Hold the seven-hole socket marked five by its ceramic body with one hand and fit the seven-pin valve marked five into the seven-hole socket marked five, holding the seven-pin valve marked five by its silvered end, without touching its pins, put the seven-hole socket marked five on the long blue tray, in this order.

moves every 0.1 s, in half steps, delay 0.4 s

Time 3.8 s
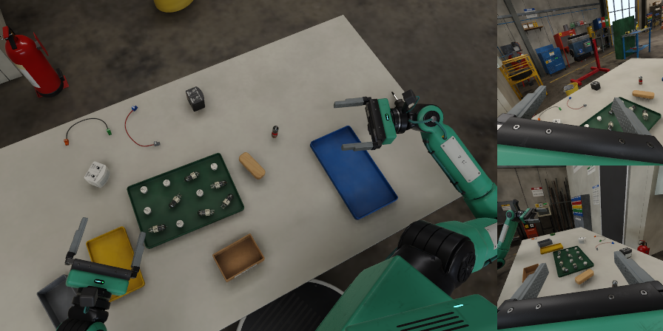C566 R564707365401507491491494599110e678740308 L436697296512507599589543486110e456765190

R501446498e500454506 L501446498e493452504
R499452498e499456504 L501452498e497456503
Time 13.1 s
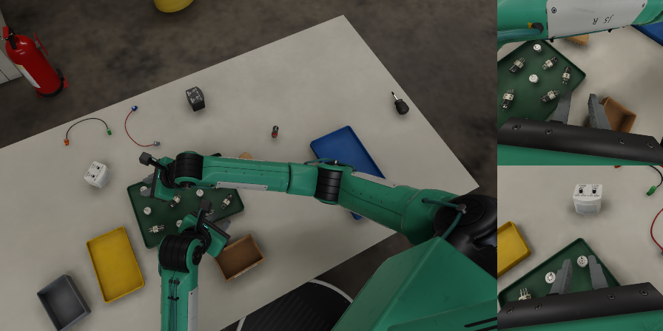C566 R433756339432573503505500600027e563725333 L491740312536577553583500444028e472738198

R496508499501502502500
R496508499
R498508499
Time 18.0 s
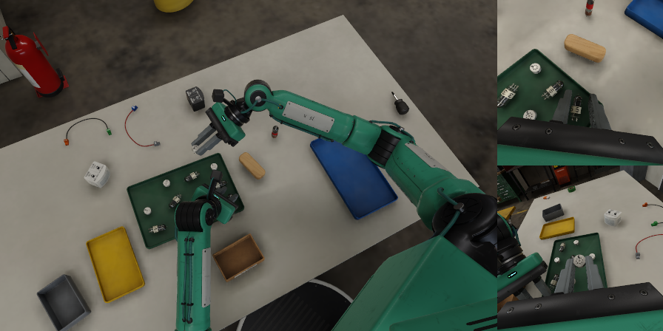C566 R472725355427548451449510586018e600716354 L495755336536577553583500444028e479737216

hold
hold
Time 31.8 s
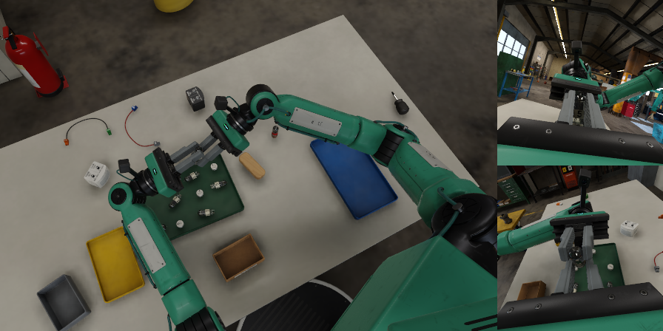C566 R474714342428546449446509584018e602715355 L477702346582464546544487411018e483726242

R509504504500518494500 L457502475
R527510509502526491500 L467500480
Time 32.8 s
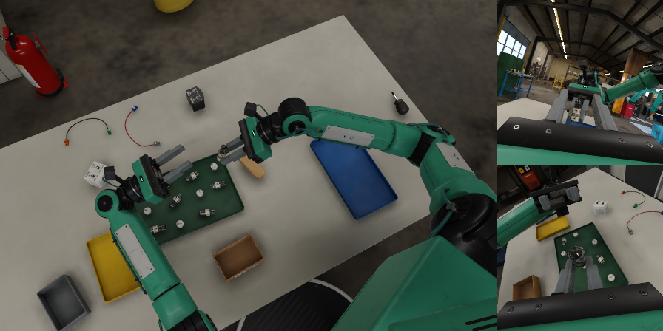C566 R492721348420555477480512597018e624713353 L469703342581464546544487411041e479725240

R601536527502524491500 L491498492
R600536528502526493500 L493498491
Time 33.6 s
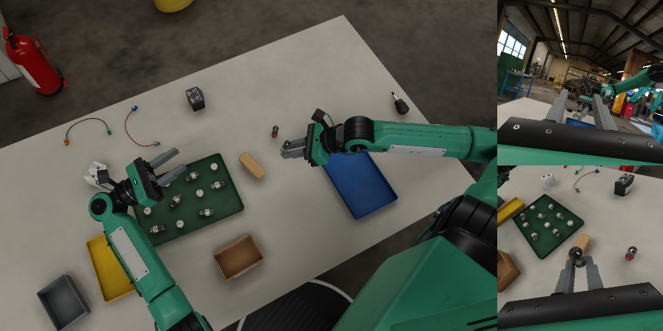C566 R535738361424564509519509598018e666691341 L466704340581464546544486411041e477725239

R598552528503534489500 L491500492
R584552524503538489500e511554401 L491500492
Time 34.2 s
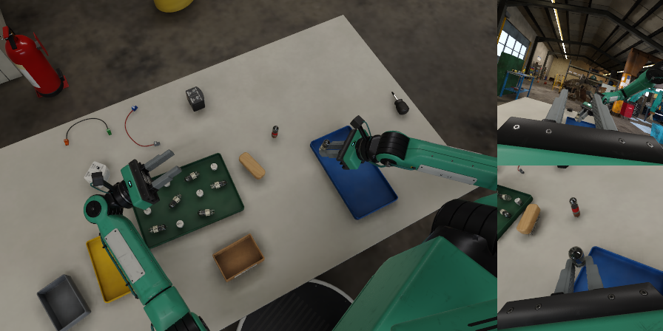C566 R566752370437570533551505586018e682692315 L463704338581464546544487411041e475724239

hold
hold
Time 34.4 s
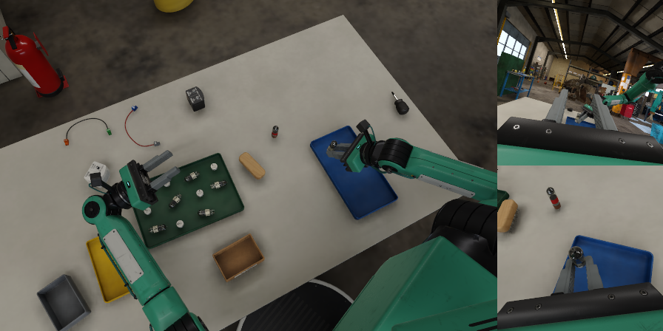C566 R572757372445572542562502579018e682698306 L462704338581464546544486411041e474724239

hold
hold
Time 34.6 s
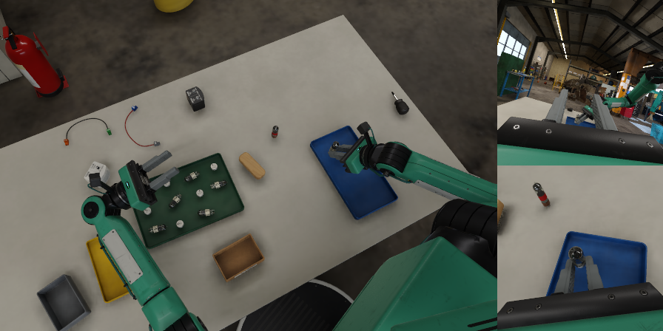C566 R573759373448573545566501575018e680704300 L462704338581464546544486411041e474724239

L499498496
hold
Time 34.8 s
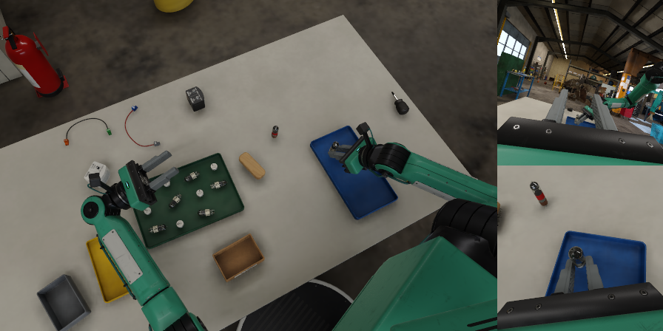C566 R573760373450573546567500574018e679705299 L462704338581464546544486411041e474724239

L501498496
hold
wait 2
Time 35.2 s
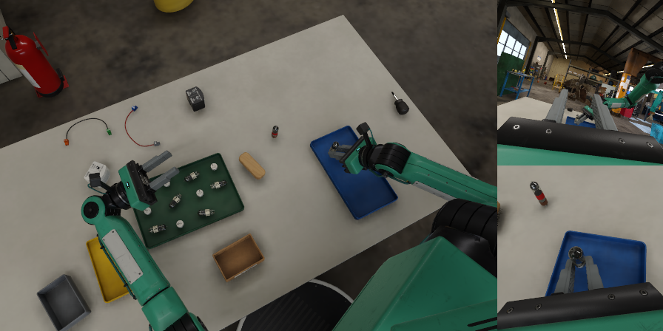C566 R573760373450573546567500574018e679705299 L462704338581464546544486411041e474724239

R501500498
R501506498
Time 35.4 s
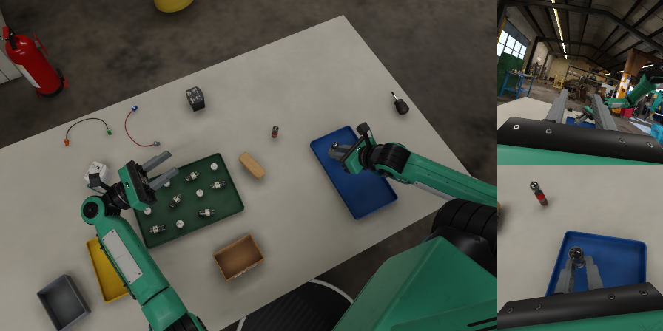C566 R573760373450573546567500574018e679705299 L462704338581464546544487411041e474724238

R501510496
R499508496
R499508498
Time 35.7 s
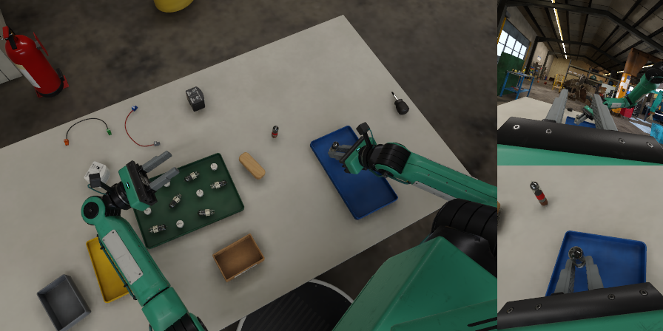C566 R573760373450573546567500574018e679705299 L462704338581464546544486411041e474724238

R499510498
R501510498
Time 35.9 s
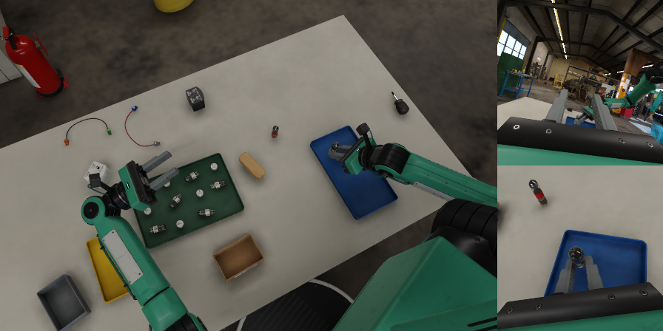C566 R573761373450573546567500574018e679705299 L462704338581464546544486411041e474724238

R501508498
R501508498
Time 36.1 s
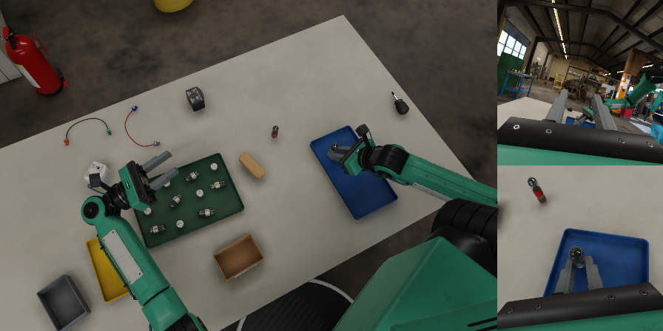C566 R573762373450573546567500574018e679706298 L462704338581464546544486411041e474724238

R499510498
R501498498
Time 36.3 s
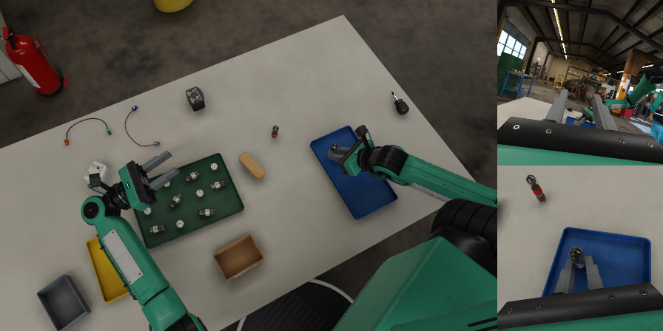C566 R573763373450573546567500574018e678707298 L462704338581464546544486411041e474724238

hold
hold
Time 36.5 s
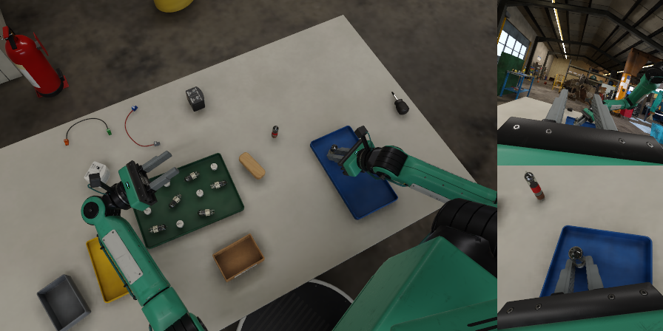C566 R573764373450573546567500574018e678707298 L462704338581464546544486411041e474724238

hold
hold
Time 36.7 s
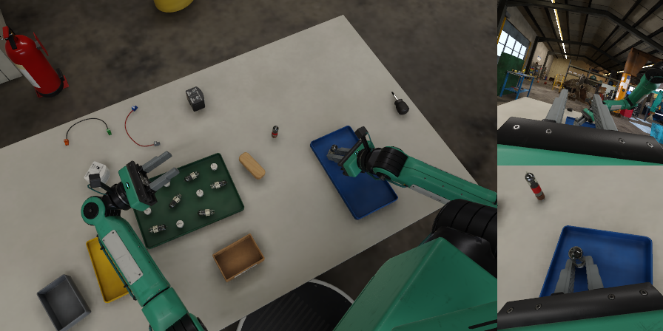C566 R573764373449573546567499574018e678707297 L462704337581464546544487411041e474724238

hold
R499498498500500500510
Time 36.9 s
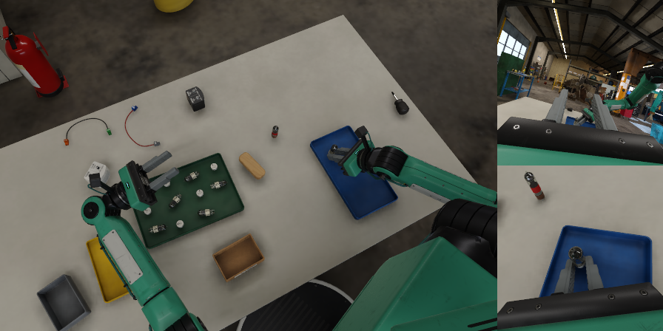C566 R573764373450573546567500574018e678707297 L462704338581464546544486411041e474724238

hold
hold
R499496496
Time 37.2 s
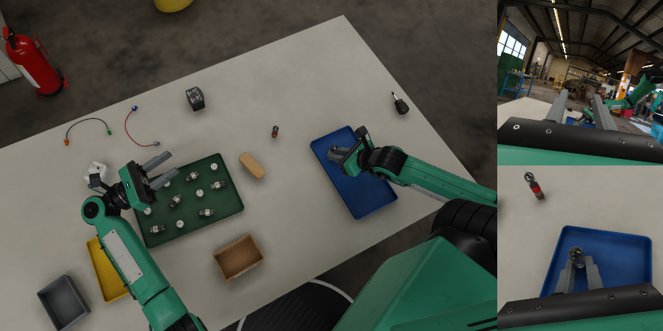C566 R573764373450573546567500574018e678707297 L462704338581464546544487411041e474724238

R499494496500500500512
R501494498
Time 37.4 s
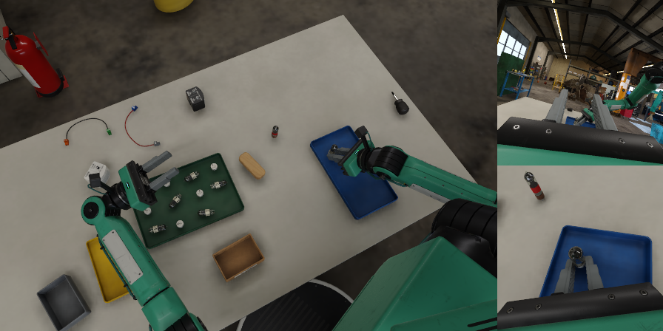C566 R573764373450573546567500574020e678707297 L462704338581464546544487411041e474724238

R505488494
R511480488
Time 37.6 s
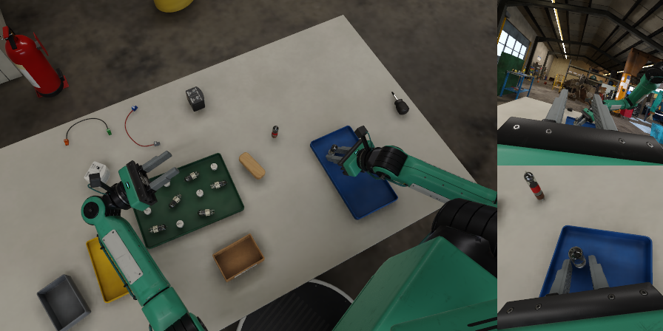C566 R573764373450573546567500574028e678707297 L462704338581464546544486411041e474724238

R519464480e515484479
R527444471e516488454
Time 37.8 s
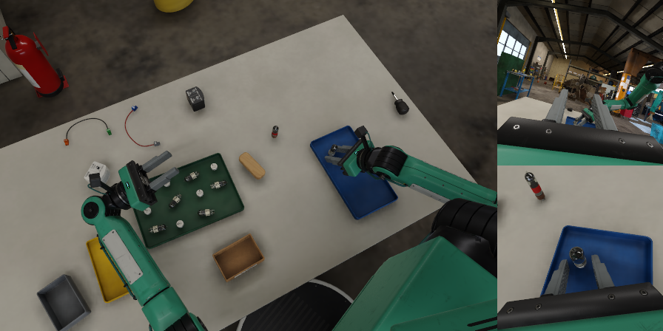C566 R573764373450573546567500574040e678707297 L462704338581464546544486411041e474724238

R532432466e512494434
R534430465e508498427
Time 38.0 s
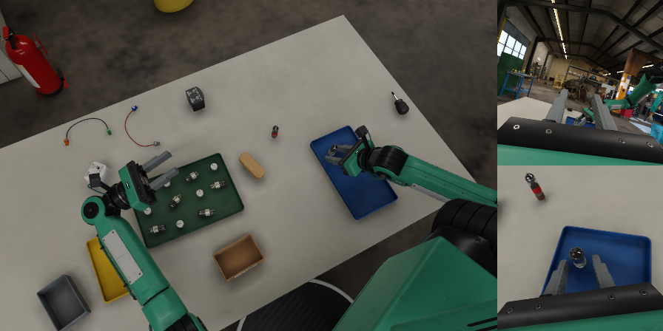C566 R573763372450573546567500574040e678707297 L462704338581464546544486411041e474724238

R531438470e502502433
R523454479e493510446
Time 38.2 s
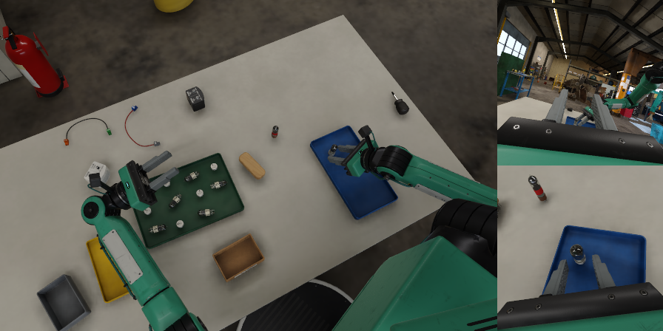C566 R575760371450574546567500574040e680705295 L462704338581464546544486411041e474724238

R513472486e490514465
R507488494
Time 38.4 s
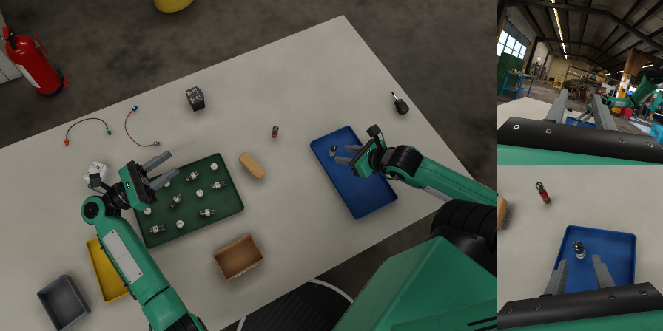C566 R579753367450573546567500574040e682704288 L462704338581464546544487411041e474724238

hold
hold
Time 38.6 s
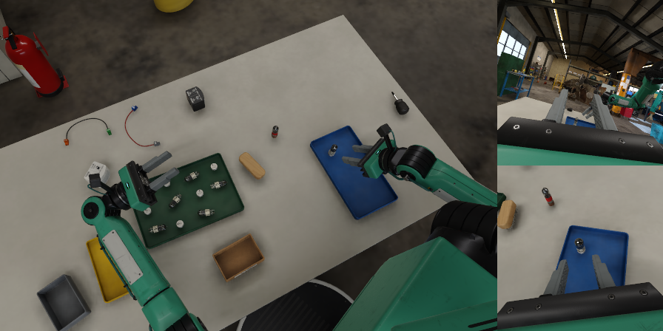C566 R582746364450573546567500574040e682704280 L462704337581464546544487411041e474724238

hold
hold
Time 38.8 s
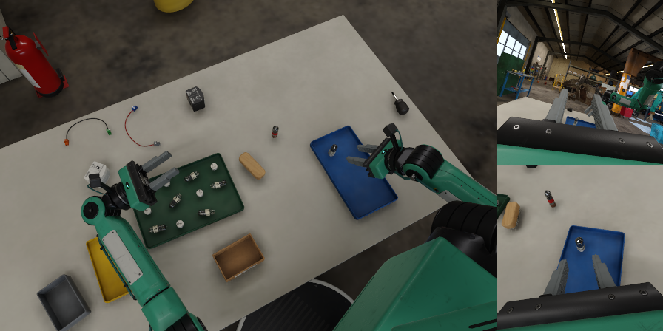C566 R584743363450574546567500574040e681705276 L462704338581464546544487411041e474724238

hold
hold
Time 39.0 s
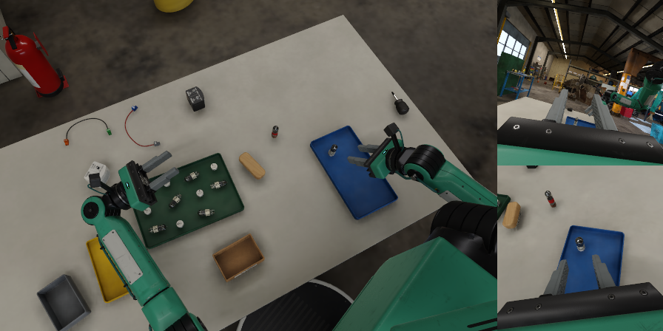C566 R584743363450573546567500574040e681705275 L462704338581464546544486411041e474724238

hold
hold
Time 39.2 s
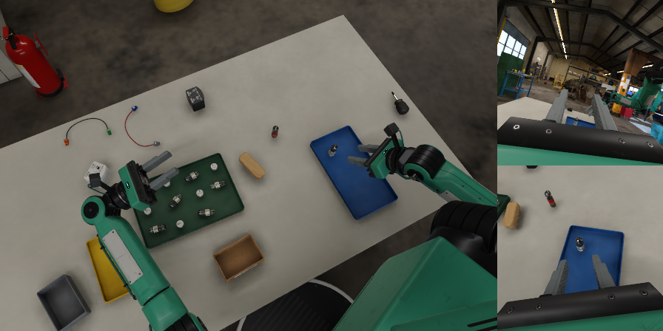C566 R584743363450573546567500574040e681705275 L462704338581464546544486411041e474724238

hold
hold
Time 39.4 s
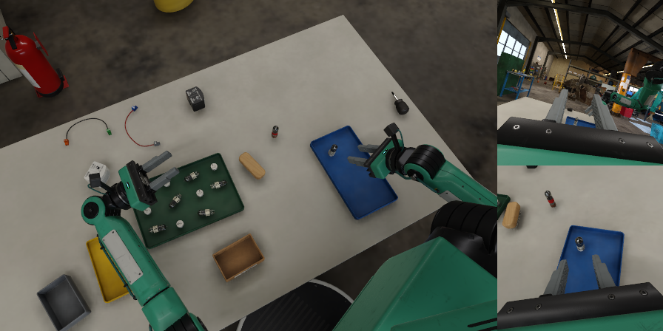C566 R584743363450573546567500574040e681705275 L462704338581464546544486411041e474724238

hold
hold
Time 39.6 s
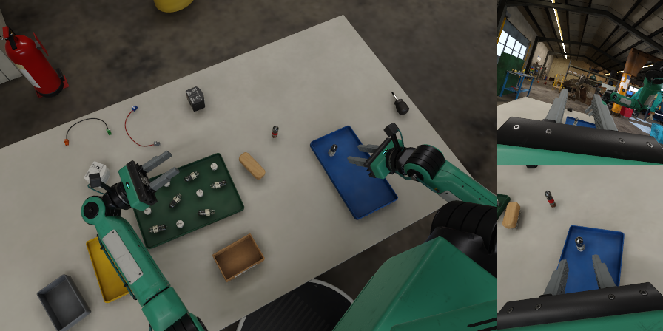C566 R584743363450573546567500574040e681705275 L462704338581464546544486411041e474724238

hold
hold
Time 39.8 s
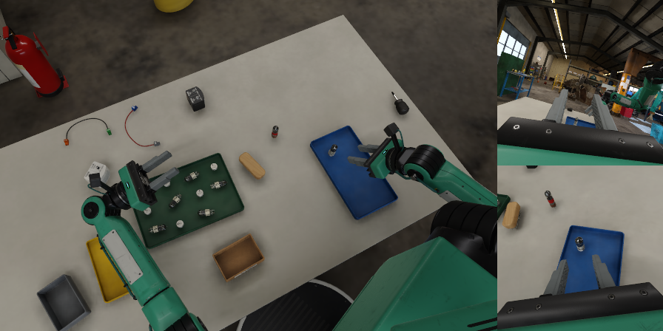C566 R584743363450573546567500574040e681705275 L462704338581464546544486411041e474724238

done
